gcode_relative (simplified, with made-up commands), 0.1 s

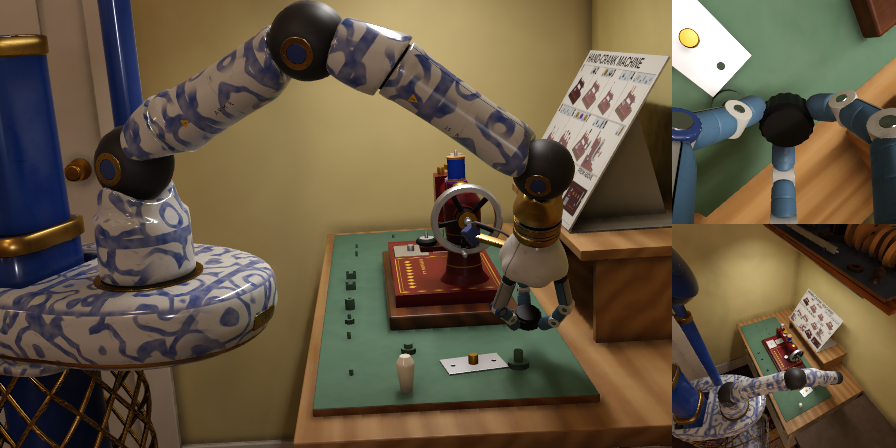R 585 158 78, -16 40 -90, 65 73 21, 32, tips 0 -23 146, 22 13 146, -21 11 147. Base. Camera 797 -922 482, -41 88 -23, 91 40 -7

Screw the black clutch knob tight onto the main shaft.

G91 G1 X-11.9 Y10.3 Z10.1 A6.8 B2.8 C-0.1 S17.7
